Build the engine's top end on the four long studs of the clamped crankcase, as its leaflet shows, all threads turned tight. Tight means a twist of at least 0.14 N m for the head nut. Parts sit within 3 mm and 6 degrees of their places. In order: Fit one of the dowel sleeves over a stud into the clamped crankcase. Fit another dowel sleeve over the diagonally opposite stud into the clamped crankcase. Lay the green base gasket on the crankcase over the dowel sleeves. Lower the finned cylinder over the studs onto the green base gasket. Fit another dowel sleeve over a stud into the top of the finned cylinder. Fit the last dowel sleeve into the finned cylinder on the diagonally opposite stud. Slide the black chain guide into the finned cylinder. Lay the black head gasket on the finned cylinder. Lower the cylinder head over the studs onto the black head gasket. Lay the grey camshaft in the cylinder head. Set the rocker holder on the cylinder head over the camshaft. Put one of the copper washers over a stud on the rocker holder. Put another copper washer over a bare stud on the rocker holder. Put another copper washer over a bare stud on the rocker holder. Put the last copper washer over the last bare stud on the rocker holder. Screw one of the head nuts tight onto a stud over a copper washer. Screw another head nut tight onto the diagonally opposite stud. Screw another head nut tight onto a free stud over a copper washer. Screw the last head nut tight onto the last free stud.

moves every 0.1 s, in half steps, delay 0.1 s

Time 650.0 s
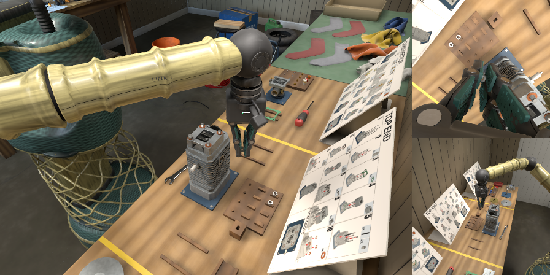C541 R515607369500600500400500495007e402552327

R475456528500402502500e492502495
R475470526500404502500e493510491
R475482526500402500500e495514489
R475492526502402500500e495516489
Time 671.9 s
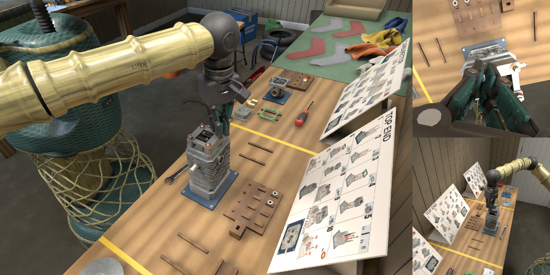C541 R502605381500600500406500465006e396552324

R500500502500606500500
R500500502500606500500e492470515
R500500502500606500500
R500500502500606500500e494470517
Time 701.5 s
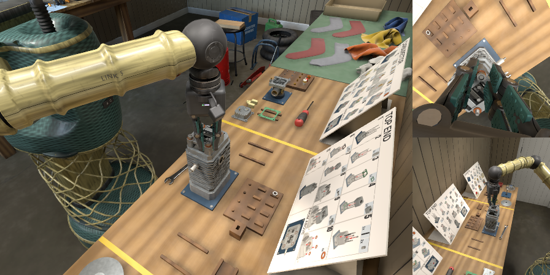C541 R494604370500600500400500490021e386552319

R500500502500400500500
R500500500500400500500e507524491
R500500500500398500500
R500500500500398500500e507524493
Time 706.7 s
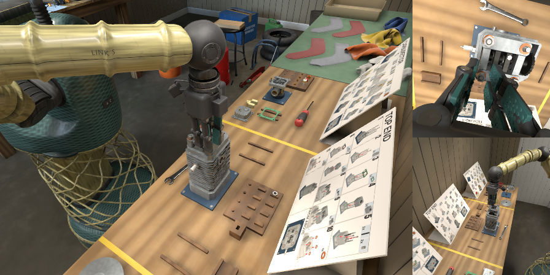C541 R494605370500600500555500583021e381533330

R500500500500394502500e509538475
R500500500500394500500
R500500500500394500500e506536479
R500500502500396500500
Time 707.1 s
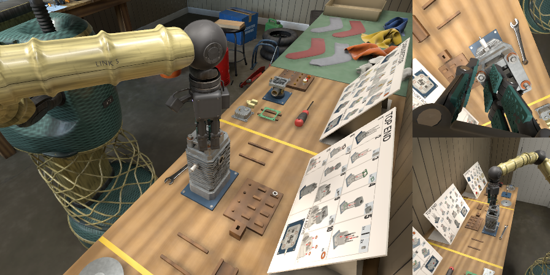C541 R494605370500600500477500597021e383541325

R500500502500396500500e506534483
R500500502500394500500
R500500500500392500500e508532485
R500500502500394500500
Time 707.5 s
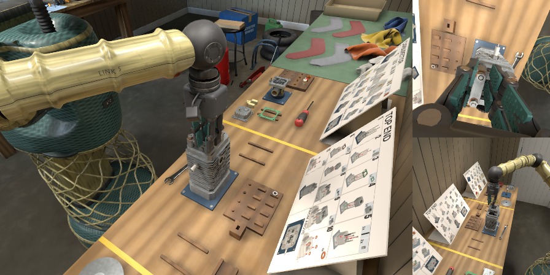C541 R494605370500600500414500551021e384548321

R500500502500398500500e507526489
R500500502500398500500
R500500500500398500500e507526489
R500500500500400500500
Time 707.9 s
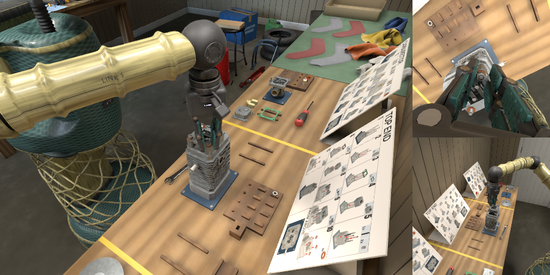C541 R494605370500600500403500475021e386554318

R502500500500400500500e509526491
R500498502500398500500
R500500502500400500500e507522493
R500500502500402500500
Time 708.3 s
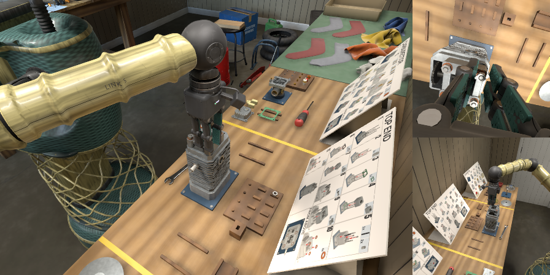C541 R494605370500600500449500414021e387559316

R500500502500430500500
R500500502500470500479
R500498502
R500498502500504500500
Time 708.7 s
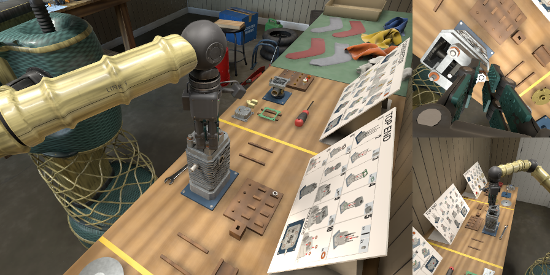C541 R494605370500600500487500401009e388562316

R500498502500534500500e500498502
R500498502500572500500
R500498502500594500500e495482506
R500498502500600500500
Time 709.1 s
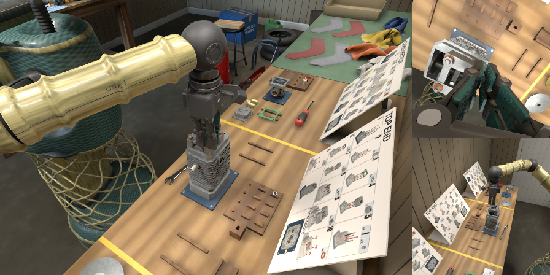C541 R494605370500600501453500412006e388561316

R500498502500602500500e495480508
R500498502500602502500
R500498502500602502500
R500498502500602500500e495476510
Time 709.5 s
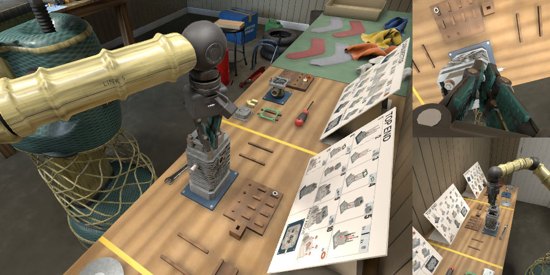C541 R494605370500600501405500470006e386556318

R500498502500602500500
R500498502500602500500e495476512
R500498502500604500500
R500498502500606500500e494472516
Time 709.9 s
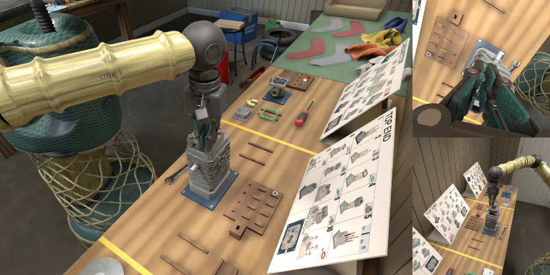C541 R494605370500600501411500546006e385550320

R500498502500606500500
R500498502500606500500e496470516
R500498502500606502500
R500498502500606502500e496466520
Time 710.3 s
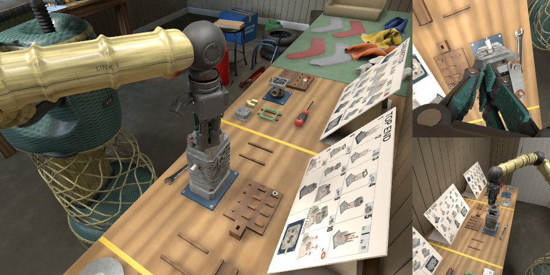C541 R494605370500600500473500596006e383544323

R500498502500606500500
R500498502500606500500e495464526
R500498502500606500500e497464526
R500498502500606502500e497462528
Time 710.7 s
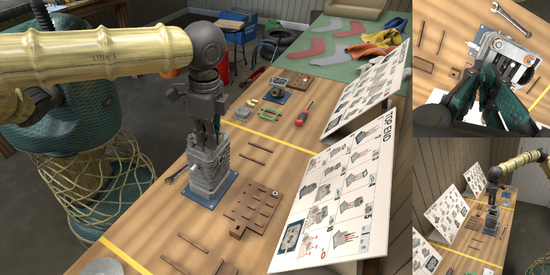C541 R494605370500600500551500586006e382536328

R500498502500608502500
R500498502500610500500e496456538
R500498502500610500500e498458538
R500498502500612500500e500454542
